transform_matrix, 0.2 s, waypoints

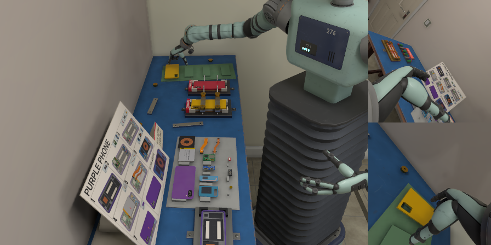R 153 -771 897, -14 -12 -98, 69 -72 -1, 59, tips 13 -9 103, 13 88 104, 6 36 62. L 418 291 1109, 17 -98 6, -94 -15 29, 81, tips 13 10 103, 18 -89 104, 3 -89 105. Base. Camera 984 622 1688, -42 -69 -59, -83 55 -5
right matrix: 0.712 0.689 -0.136 0.153 0.679 -0.725 -0.118 -0.771 -0.179 -0.008 -0.984 0.897; gripper: 0.059; thumb: 0.013 -0.009 0.103; index: 0.013 0.088 0.104; middle: 0.006 0.036 0.062
left matrix: 0.277 -0.945 0.174 0.418 0.103 -0.151 -0.983 0.291 0.955 0.290 0.056 1.109; gripper: 0.081; thumb: 0.013 0.010 0.103; index: 0.018 -0.089 0.104; middle: 0.003 -0.089 0.105
base: 0.000 0.000 0.000

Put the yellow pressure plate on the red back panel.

right matrix: 0.582 0.804 -0.119 0.159 0.789 -0.594 -0.155 -0.799 -0.195 -0.003 -0.981 0.887; index: 0.013 0.087 0.104
left matrix: 0.277 -0.945 0.174 0.418 0.103 -0.151 -0.983 0.291 0.955 0.291 0.056 1.109
